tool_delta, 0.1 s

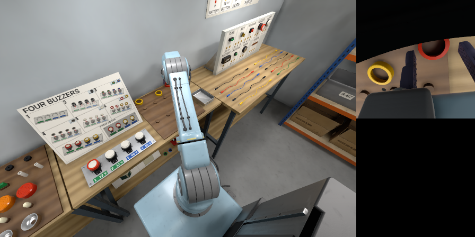R -96 615 850, -22 94 25, 76 0 64, 57. Base. Camera 1467, 0 77 64, 100 0 0

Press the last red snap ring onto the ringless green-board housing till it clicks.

R496501512 B500500500
